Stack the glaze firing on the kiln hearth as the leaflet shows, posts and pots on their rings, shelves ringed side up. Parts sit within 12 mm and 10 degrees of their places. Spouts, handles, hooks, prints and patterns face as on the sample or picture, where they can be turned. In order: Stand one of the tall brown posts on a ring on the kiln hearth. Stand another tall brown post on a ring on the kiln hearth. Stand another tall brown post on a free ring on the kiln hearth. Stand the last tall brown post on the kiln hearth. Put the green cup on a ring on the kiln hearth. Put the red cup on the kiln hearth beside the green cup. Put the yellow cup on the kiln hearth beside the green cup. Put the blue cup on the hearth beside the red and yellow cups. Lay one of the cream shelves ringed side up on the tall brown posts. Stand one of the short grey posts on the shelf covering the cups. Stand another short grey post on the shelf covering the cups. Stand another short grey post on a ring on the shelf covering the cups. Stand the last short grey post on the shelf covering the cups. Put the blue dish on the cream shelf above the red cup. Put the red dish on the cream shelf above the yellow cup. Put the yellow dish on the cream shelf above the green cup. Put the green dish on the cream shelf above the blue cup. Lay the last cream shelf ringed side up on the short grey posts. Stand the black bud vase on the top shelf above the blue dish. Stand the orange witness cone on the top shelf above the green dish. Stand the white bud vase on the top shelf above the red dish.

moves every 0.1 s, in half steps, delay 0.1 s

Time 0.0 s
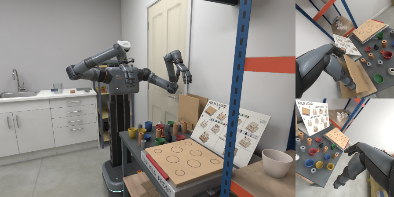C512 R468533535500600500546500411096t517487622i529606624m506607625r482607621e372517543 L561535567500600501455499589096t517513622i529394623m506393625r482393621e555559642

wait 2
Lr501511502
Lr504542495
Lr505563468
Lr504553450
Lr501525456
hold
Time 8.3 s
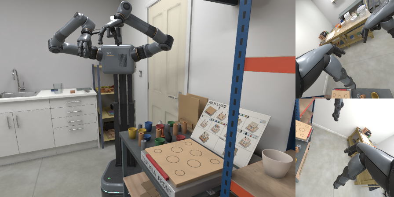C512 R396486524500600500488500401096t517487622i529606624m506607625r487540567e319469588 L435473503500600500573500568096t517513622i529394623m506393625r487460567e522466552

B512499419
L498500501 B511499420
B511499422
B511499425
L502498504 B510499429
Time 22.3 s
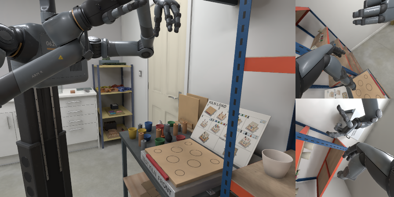C512 R494468366582503442550445567050t517513624i527580625m506580625r487540567e379528338 L515473411500600500458500591096t517513622i529394623m506393625r487460567e495480504

R520620473539504545500
R514622478538504546500
R507624486538502546500
R499624494538502546500
R489622501537500549500
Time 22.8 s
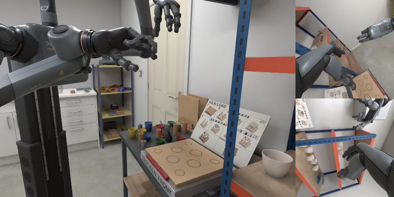C512 R498505360567557452574451545050t517513624i527580625m506580625r487540567e374527338 L515473411500600500458500591096t517513622i529394623m506393625r487460567e495480504

R480622510535500550500
R470620516533498551500e490486489
R462616523533496551500e490486489
R456608528533496551500
R451600532532496549500
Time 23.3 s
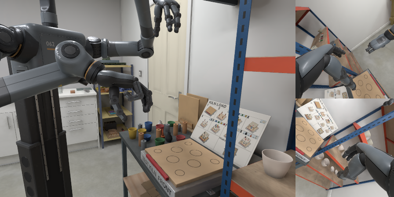C512 R489539365531593479591477534050t517513624i527580625m506580625r487540567e371524336 L515473411500600500458500591096t517513622i529394623m506393625r487460567e495480504

R451584532528494544500
R457566530523494538500
R472538520516496524500
R490512507
R498500501
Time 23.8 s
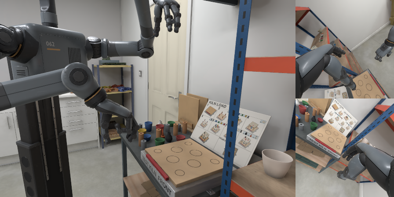C512 R478558373500600500593500536050t517513624i527580625m506580625r487540567e371524335 L515473411500600500458500591096t517513622i529394623m506393625r487460567e495480504

hold
L501500502t500498501i500501501m500502500
L504506518t500493502i499507501m500507500
L510514540t500489502i499511501m500512500
L518530560500492500500t500490501i499514501m500512500
L524546573500484500500t500488500i499512500m500512500
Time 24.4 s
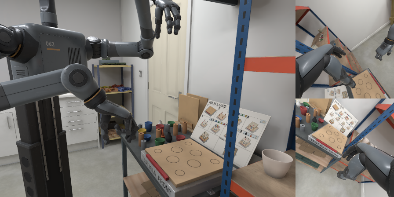C512 R478557373500600500593500536050t517513624i527580625m506580625r487540567e371524335 L516475416500600500457500590085t517505624i528403625m506402625r487460567e494483511

L526558576500478500500t500490500i499511500m500512500
L526568574500476500500t500490500i499511500m500512500
L525574570500474500500t500488500i499511500m500512500
L523576567503474501500t500489500i500505500m500505500
L520580566503476501500t500497500i500504500m500505500
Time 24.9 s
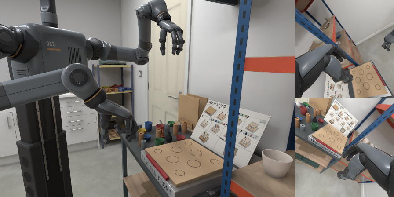C512 R478557373500600500593500536050t517513624i527580625m506580625r487540567e371524335 L524493437500600499438501578051t517488624i526421625m506420625r487460567e484493532

L519582564500476500500t500498500
L515586564500474500500m500502500
L511588561502474499500t500490499i500506499m500505499r500500498
L506590555502476499500t500498500i500500499m500501500r500500499
L500592551500476500500i500499500
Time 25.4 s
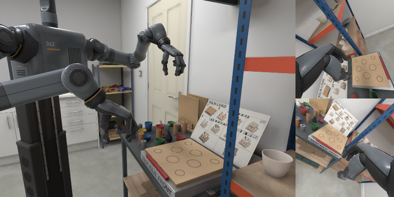C512 R478557373500600500593500536050t517513624i527580625m506580625r487540567e371524335 L528517454500600500421500561039t517481624i526426624m506425624r487460566e470499548

L493596546501474502500m500498500r500500501
L486598540501474502500e452520530
L476598534500476500500m500499500
L467596529502476499500
L458594523502476499500
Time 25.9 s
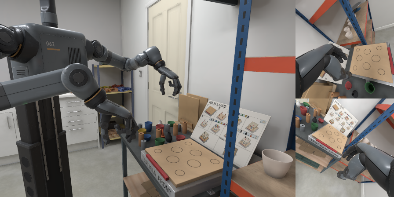C512 R478557373500600500593500536050t517513624i527580625m506580625r487540567e371524335 L524543466500600500409500541043t517483624i526424625m506424624r487460567e456507555

L451594519500474500500
L448592516500474500500
L445590515500476500500
L440586518501476502500
L437584521501474502500e446534499
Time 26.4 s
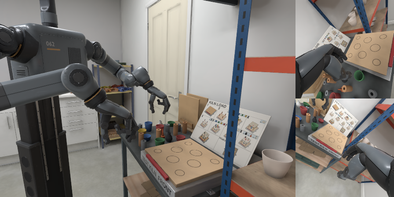C512 R478557373500600500593500536050t517513624i527580625m506580625r487540567e371524335 L510569471500600500402500517043t517483624i526424625m506423624r487460567e442519556

L438582528502474499500e443526501
L439578536502476499500
L445568542500478500500
L451558546500480500500
L464548541500488500500
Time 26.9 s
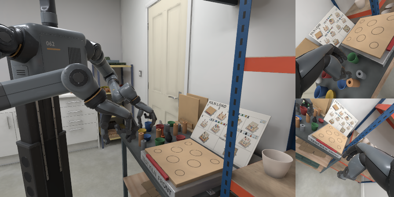C512 R478557373500600500593500536050t517513624i527580625m506580625r487540567e371524335 L494590480500600500400500494043t517483624i526424625m506423624r487460567e425523557

L476540534
L487524519
Le503494505
L500500500
L500500500
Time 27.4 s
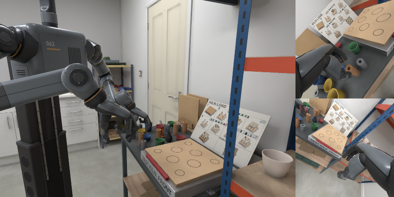C512 R478557373500600500593500536050t517513624i527580625m506580625r487540567e371524335 L489597487500600500400500491043t517483624i526424625m506423624r487460567e421521559

hold
hold
L499518498
L499538498
L500542500
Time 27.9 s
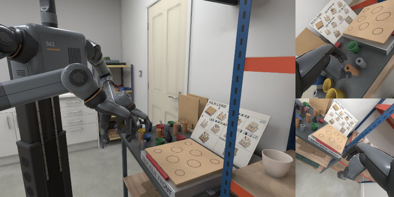C512 R478557373500600500593500536050t517513624i527580625m506580625r487540567e371524335 L489601486500600500400500491043t517483624i526424625m506423624r487460567e421523558

L500536500t500496500i500503500m500503500
L498526501t500494500i500505500m500505500
L497516499t500494500i500505500
L500508500t500495500i500505500m500505500
Lt500495500i500505500m500505500
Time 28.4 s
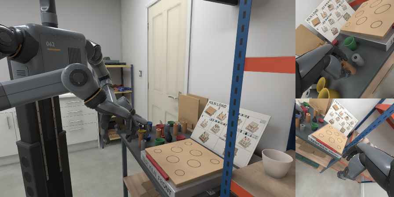C512 R478557373500600500593500536050t517513624i527580625m506580625r487540567e371524335 L489607486500600500400500491031t517477624i526429625m506429624r487460567e420526556

Lt500495500i500505500m500505500
Lt500495500i500505500m500505500
Lt500500499i499505500m500499500
Lt500494498i500502499m500502499r500500499
Lt501489497i500503499m500504498r500500497
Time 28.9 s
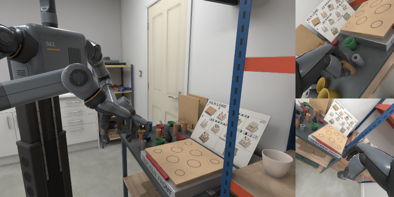C512 R478557373500600500593500536050t517513624i527580625m506580625r487540567e371524335 L489607486500600500400500491026t517476624i525434625m506432625r487460567e420526556

hold
Li500504499r500500497
Lr500500497
Lr500500497
Lr500500497
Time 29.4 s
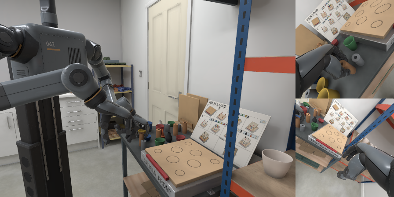C512 R478557373500600500593500536050t517513624i527580625m506580625r487540567e371524335 L489607486500600500400500491024t517474623i525433625m506432624r487459562e420526556

L498496501
L496478500r500500497
L494458501e504478513
L492442497e506472517
L493434490i500505499m500505499r500499498e504478513
